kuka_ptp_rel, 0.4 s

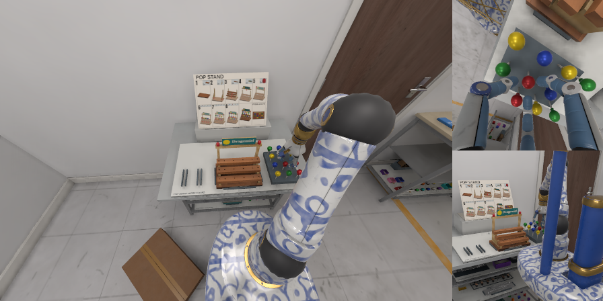R joints 33 25 7 109 -3 47 -25, 444 -193 120, 0 2 -100, 100 0 0, 36, tips 0 -26 146, 23 13 146, -23 13 146. Torso joints 518. Base. Camera 17 146 738, 64 -4 -77, -7 -100 0

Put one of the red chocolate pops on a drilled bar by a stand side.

PTP_REL {A1 0.15, A2 1.24, A3 -0.06, A4 0.48, A5 0.02, A6 -2.15, A7 -0.24}
GRIP(36.5)
